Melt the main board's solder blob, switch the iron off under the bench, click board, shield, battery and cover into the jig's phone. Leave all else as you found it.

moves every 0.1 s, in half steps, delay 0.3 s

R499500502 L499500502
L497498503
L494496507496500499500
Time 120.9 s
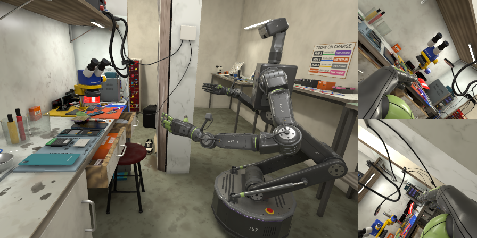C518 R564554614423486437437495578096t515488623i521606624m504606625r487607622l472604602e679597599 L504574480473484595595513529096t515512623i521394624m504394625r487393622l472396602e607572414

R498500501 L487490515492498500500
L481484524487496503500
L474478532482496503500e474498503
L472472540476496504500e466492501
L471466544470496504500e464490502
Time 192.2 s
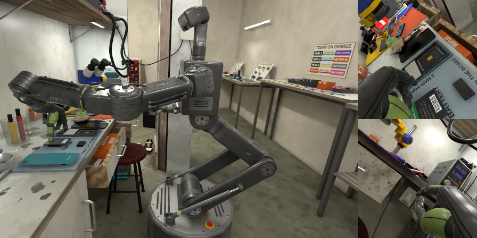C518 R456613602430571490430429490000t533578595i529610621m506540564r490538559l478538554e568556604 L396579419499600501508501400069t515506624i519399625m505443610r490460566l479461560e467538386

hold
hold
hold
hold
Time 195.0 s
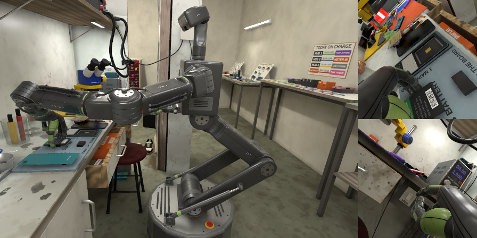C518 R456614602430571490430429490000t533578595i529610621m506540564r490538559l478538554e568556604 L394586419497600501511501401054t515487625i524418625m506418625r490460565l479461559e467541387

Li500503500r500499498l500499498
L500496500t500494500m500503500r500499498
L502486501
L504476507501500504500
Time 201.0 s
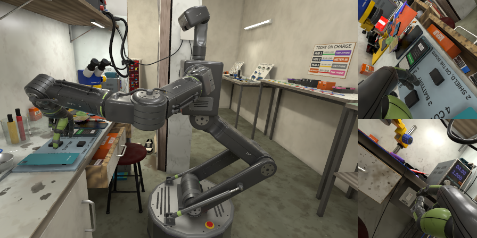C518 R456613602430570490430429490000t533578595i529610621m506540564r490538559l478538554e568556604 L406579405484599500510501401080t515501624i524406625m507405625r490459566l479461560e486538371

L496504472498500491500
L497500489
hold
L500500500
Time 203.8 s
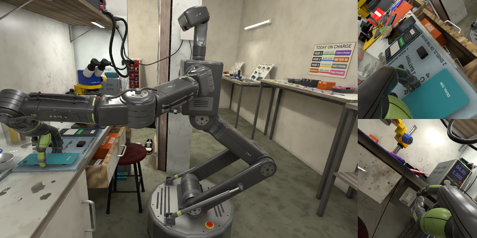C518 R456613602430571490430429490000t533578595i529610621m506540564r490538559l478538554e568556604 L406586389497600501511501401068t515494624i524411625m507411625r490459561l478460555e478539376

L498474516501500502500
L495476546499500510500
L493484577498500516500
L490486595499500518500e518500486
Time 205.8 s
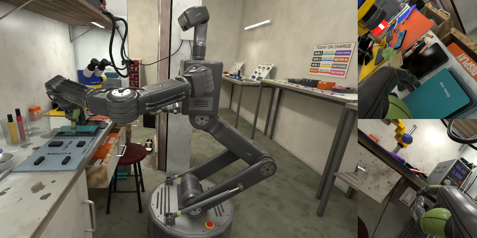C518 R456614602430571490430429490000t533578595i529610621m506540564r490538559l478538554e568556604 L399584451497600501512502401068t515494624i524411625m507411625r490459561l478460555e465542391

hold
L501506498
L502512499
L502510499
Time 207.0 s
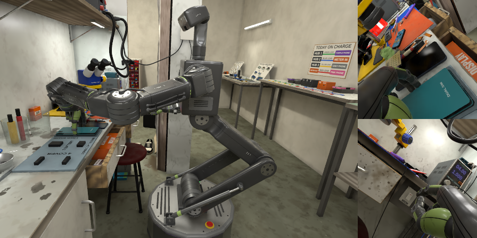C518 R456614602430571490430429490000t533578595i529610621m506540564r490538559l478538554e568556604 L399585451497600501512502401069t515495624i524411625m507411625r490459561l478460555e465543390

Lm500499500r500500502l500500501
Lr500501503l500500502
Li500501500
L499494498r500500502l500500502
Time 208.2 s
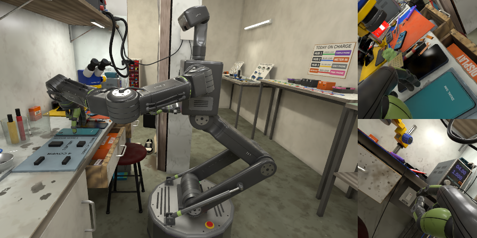C518 R456614602430571490430429490000t533578595i529610621m506540564r490538559l478538554e568556604 L399583451497600501512502401075t515498624i524408625m507408625r490460566l478460558e465542390

Lt500487500i500512500m500512500
Lt499500500i500501500m500501500
Lt500494500i499504500m500504499r500500499
Lt500498500i500505500m500505500r500500501
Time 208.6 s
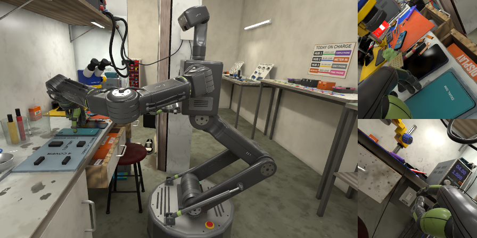C518 R456614602430571490430429490000t533578595i529610621m506540564r490538559l478538554e568556604 L399583451497600501512502401055t515488624i524419625m507417626r490460566l478461559e465542390

Lt500496500i500505500
Lt500497500i500503500m500504500
Lt500490499i499504500m500504499r500500498
Lt500498500i500501500m500502500r500500499
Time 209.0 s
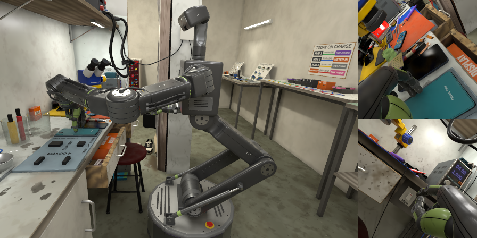C518 R456614602430571490430429490000t533578595i529610621m506540564r490538559l478538554e568556604 L399583451497600501512502401043t515482624i524424625m507423625r490460566l478461559e465542390

Lt500493499i500505499m500505499r500500499
Lt500503500i500499500m500499500r500500501
L501504498498500499500
L501512498t500504501
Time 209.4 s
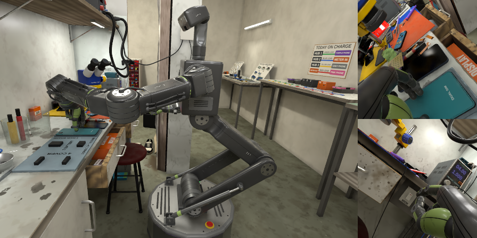C518 R456614602430571490430429490000t533578595i529610621m506540564r490538559l478538554e568556604 L399583451497600501512502401032t515476624i523429625m507428625r490460565l479461559e465542390

L501518498
L499520498
L499526498498500499500
L499532496i501499500
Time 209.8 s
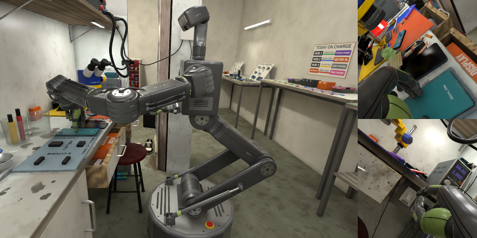C518 R456614602430571490430429490000t533578595i529610621m506540564r490538559l478538554e568556604 L399584450497600501512501401035t515478624i523428625m507428625r490460566l479461559e465542390

L499536496498502499500
hold
L502536494499500498500t499500500i500499501
R497498497 Lt499496500i500500501m500501500r500500499
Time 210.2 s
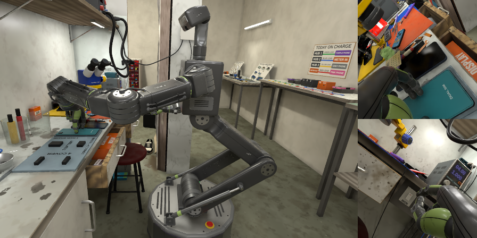C518 R456613602430570490430429490000t533578595i529610621m506540564r490538559l478538554e567556604 L399585451496600500512500401036t516479624i524428625m507427625r490460566l479461559e465542391

Lt500490498i499503500m500504499r500500497l500500498
L502524494t500493500i500500501m500501500r500500498
L502504494t499508502i500489502m500487502l501500500
L502480494t500526502i500476502m500471502r500500502
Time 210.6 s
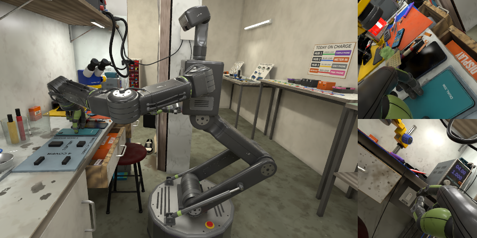C518 R456613602430570489430429490000t533578595i529610621m506540564r490538559l478538554e567556604 L399585451496600500512500401036t516480624i524429625m507427625r490460566l479461559e465542391

L504456495499498502500t500532499i500471500m500470500l500500502e503474488
L520442489500492506500t500523497
L541448478503484511500i500490498
L559458469504478514500t500504499
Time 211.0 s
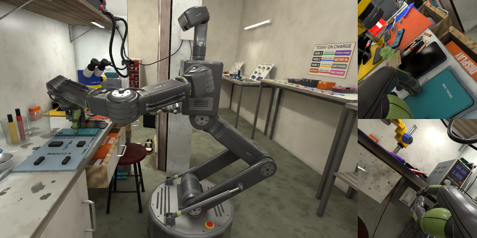C518 R456614602430571490430429490000t533578595i529610621m506540564r490538559l478538554e568556604 L399584450497600499512500401057t515488627i524417627m507415627r490460565l479461558e465542391

L568466465504474516500
L570470466504472516500
L570472466504472516500
L568472467504474516500
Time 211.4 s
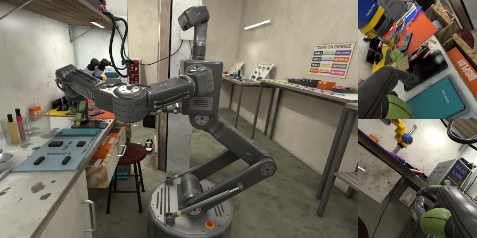C518 R456613602430570490430429490000t533578595i529610621m506540564r490538559l478538554e568556604 L409572445488599500525503403096t515511624i524396625m507396625r490460566l478461559e479537376

L564474470504476516500
L555480476504480514500
L538484482504486509500
L522490490501492504500
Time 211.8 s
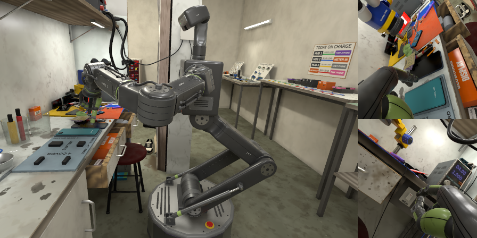C518 R456613602430570490430429490000t533578595i529610621m506540564r490538559l478538554e568556604 L422566439477597499542509409096t515511624i524396625m507396625r490460566l478461559e494534366

hold
hold
hold
hold
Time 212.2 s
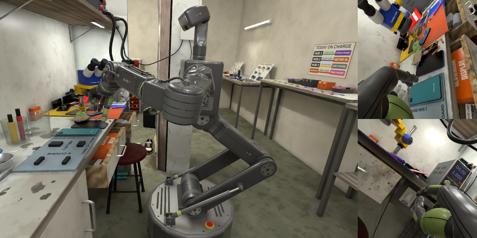C518 R456613602430570490430429490000t533578595i529610621m506540564r490538559l478538554e568556604 L431563435469595498551514415096t515511624i524396625m507396625r490460566l478461559e508531362

hold
hold
hold
hold
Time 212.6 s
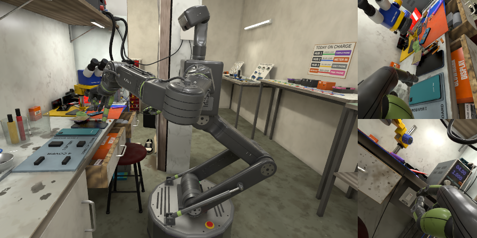C518 R456613602430570490430429490000t533578595i529610621m506540564r490538559l478538554e568556604 L431563435470595498551514415096t515511624i524396625m507396625r490460566l478461559e508531362

hold
hold
hold
hold
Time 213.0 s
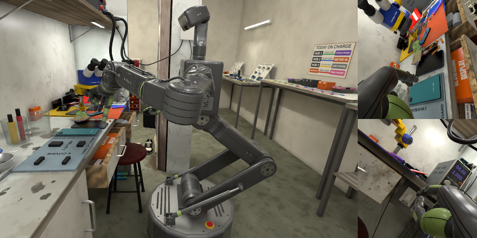C518 R456613602430570490430429490000t533578595i529610621m506540564r490538559l478538554e568556604 L431563435470595498551514415096t515511624i524396625m507396625r490460566l478461559e508531362

hold
hold
hold
hold
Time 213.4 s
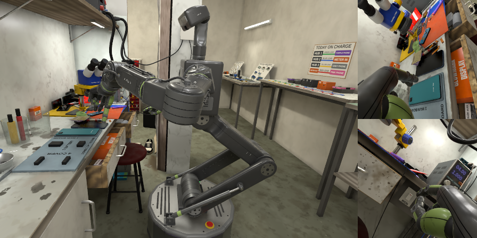C518 R456613602430570490430429490000t533578595i529610621m506540564r490538559l478538554e568556604 L431563435470595498551514415096t515511624i524396625m507396625r490460566l478461559e508531362

hold
hold
hold
hold
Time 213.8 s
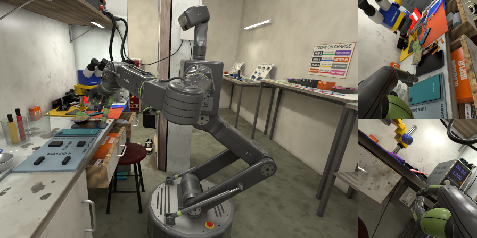C518 R456613602430570490430429490000t533578595i529610621m506540564r490538559l478538554e568556604 L431563435470595498551514415096t515511624i524396625m507396625r490460566l478461559e508531362

done
